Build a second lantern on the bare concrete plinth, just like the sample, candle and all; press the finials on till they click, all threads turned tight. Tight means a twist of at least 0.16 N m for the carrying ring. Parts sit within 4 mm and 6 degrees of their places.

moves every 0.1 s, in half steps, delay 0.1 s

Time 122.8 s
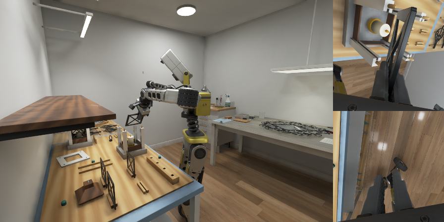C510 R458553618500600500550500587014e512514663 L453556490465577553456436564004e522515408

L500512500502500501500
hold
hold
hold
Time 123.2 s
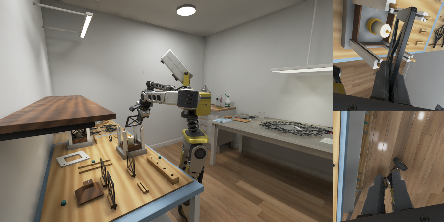C510 R458553618500600500550500587014e512514663 L453558490464576554457435563004e522516408

L498508499
L500516497
L501522498
L502524501
L500520500
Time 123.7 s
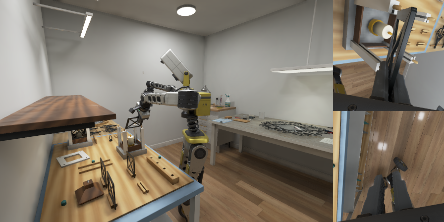C510 R458553618500600500550500587014e512514663 L452561490464576554457435563004e522517408

L500514500498500499500
L499506502494500498500
L496502505488500493500
L494500508479500484500
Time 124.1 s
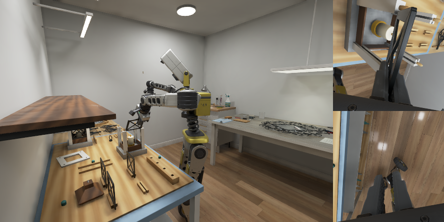C510 R458553618500600500550500587014e512514663 L452564490464577552457437564004e521517408

L492498511470500477500
L489498517461500473500e407434550
L488498519457500470500
L488502519457500470500
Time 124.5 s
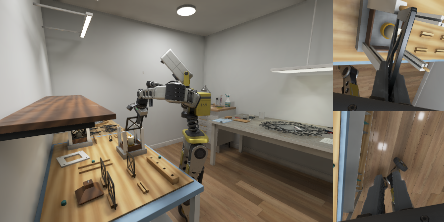C510 R458553618500600500550500587014e512514663 L451562492476591535449458575004e506507415

L488504519459500471500
L491508516467500475500
L493506512476500482500
L498502506486500492500
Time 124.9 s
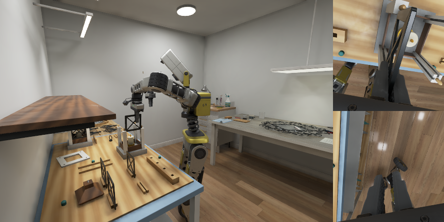C510 R458553618500600500550500587014e512514663 L448563496496600507444493583004e488497432

hold
L500498500
hold
L500502500
L498514499
